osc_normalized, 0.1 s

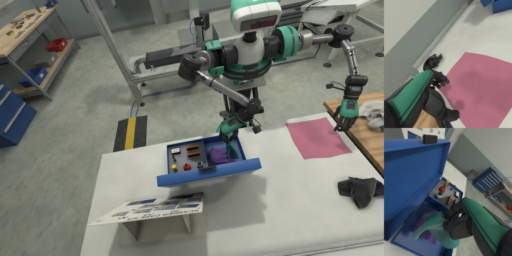R 501 -228 1037, 1 0 -100, -1 -100 0, 0, tips 16 42 122, 21 56 125, 5 56 124, -12 52 122, -28 55 110. L 462 360 953, 1 -1 -100, -91 41 -1, 72, tips 15 -3 125, 21 -90 126, 4 -90 125, -12 -91 122, -27 -89 109. Base. Camera 974 -364 1781, -62 -4 -78, 12 98 -14

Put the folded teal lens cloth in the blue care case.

[0.002, 0.033, -0.011, 0.040, -0.004, 0.001, 1.00, 0.000, 0.000, 0.000, 0.000, 0.000, 0.000, 0.000, 0.000, 0.000, 0.000, 0.000, 0.000, 0.000, 0.000, 0.000, 0.000, 0.000, 0.000, 0.000, 0.000, 0.000, -0.52, 0.000, 0.000, 0.000, 0.000, 0.000, 0.000, 0.000, 0.000, 0.000, 0.000, 0.000, 0.000, 0.000, 0.000, 0.000, 0.000, 0.000, 0.000]
